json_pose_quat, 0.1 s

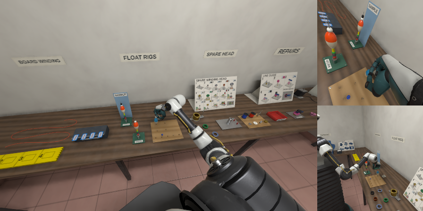R 499 -346 129, -4 22 -98, 99 17 0, 1, tips 18 34 106, 19 57 108, 7 44 66, -10 40 59, -21 40 54. Base. Head -34 40. Camera 71 -53 708, 62 -42 -66, -56 -83 1
{"arm": {"position": [0.499, -0.346, 0.129], "rotation": [0.085, -0.642, -0.759, -0.072], "gripper": 0.001, "thumb": [0.018, 0.034, 0.106], "index": [0.019, 0.057, 0.108], "middle": [0.007, 0.044, 0.066], "ring": [-0.010, 0.040, 0.059], "little": [-0.021, 0.040, 0.054]}, "base": [0.000, 0.000, 0.000], "head": [-0.593, 0.703]}

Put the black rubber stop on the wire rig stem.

{"arm": {"position": [0.503, -0.301, 0.167], "rotation": [0.086, -0.625, -0.772, -0.070], "gripper": 0.000, "thumb": [0.018, 0.037, 0.105], "index": [0.019, 0.053, 0.106], "middle": [0.007, 0.044, 0.065], "ring": [-0.010, 0.041, 0.059], "little": [-0.021, 0.041, 0.052]}}
